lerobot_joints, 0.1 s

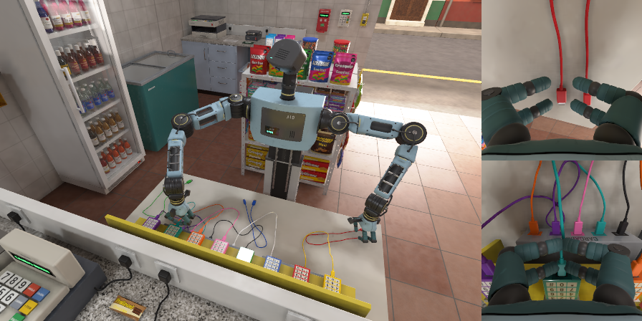R joints 79 49 -100 76 87 -69 -63, 535 -321 102, 2 -1 -100, -1 100 -1, 0, tips 19 -4 107, 19 6 107, -19 11 107, -19 -11 106. L joints 28 96 -80 113 70 -41 49, 254 451 18, 0 0 -100, -93 -37 0, 25, tips 19 21 109, 19 -21 109, -19 -20 109, -19 20 109. Torso joints 783. Base. Camera 1134 184 1013, -75 -28 -61, -35 94 0
{"right_j1.pos": 78.8, "right_j2.pos": 49.4, "right_j3.pos": -100.4, "right_j4.pos": 75.6, "right_j5.pos": 86.5, "right_j6.pos": -69.0, "right_j7.pos": -63.1, "right_grip.pos": 0, "right_thumb_x.pos": 18.6, "right_thumb_y.pos": -4.0, "right_thumb_z.pos": 106.8, "right_index_x.pos": 18.6, "right_index_y.pos": 6.2, "right_index_z.pos": 107.0, "right_middle_x.pos": -18.6, "right_middle_y.pos": 10.9, "right_middle_z.pos": 106.6, "right_ring_x.pos": -18.6, "right_ring_y.pos": -11.0, "right_ring_z.pos": 106.4, "left_j1.pos": 27.8, "left_j2.pos": 96.4, "left_j3.pos": -80.1, "left_j4.pos": 113.2, "left_j5.pos": 70.2, "left_j6.pos": -40.5, "left_j7.pos": 48.6, "left_grip.pos": 23, "left_thumb_x.pos": 18.6, "left_thumb_y.pos": 20.7, "left_thumb_z.pos": 109.3, "left_index_x.pos": 18.6, "left_index_y.pos": -20.8, "left_index_z.pos": 109.2, "left_middle_x.pos": -18.6, "left_middle_y.pos": -20.5, "left_middle_z.pos": 109.3, "left_ring_x.pos": -18.6, "left_ring_y.pos": 20.2, "left_ring_z.pos": 109.0, "t1.pos": 782.9, "forward.pos": 0.0, "left.pos": 0.0, "turn_left.pos": 0.0}

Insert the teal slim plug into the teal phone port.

{"right_j1.pos": 78.8, "right_j2.pos": 49.4, "right_j3.pos": -100.3, "right_j4.pos": 75.8, "right_j5.pos": 86.6, "right_j6.pos": -69.2, "right_j7.pos": -63.0, "right_grip.pos": 0, "right_thumb_x.pos": 18.5, "right_thumb_y.pos": 5.0, "right_thumb_z.pos": 98.8, "right_index_x.pos": 18.6, "right_index_y.pos": -8.8, "right_index_z.pos": 93.0, "right_middle_x.pos": -18.6, "right_middle_y.pos": -5.1, "right_middle_z.pos": 93.6, "right_ring_x.pos": -18.6, "right_ring_y.pos": 5.0, "right_ring_z.pos": 93.4, "left_j1.pos": 27.8, "left_j2.pos": 96.3, "left_j3.pos": -80.0, "left_j4.pos": 113.2, "left_j5.pos": 70.2, "left_j6.pos": -40.6, "left_j7.pos": 48.5, "left_grip.pos": 23, "left_thumb_x.pos": 18.6, "left_thumb_y.pos": 21.0, "left_thumb_z.pos": 109.2, "left_index_x.pos": 18.6, "left_index_y.pos": -20.9, "left_index_z.pos": 109.1, "left_middle_x.pos": -18.6, "left_middle_y.pos": -20.1, "left_middle_z.pos": 109.1, "left_ring_x.pos": -18.6, "left_ring_y.pos": 20.3, "left_ring_z.pos": 108.9, "t1.pos": 782.9, "forward.pos": 0.2, "left.pos": 0.0, "turn_left.pos": 0.0}
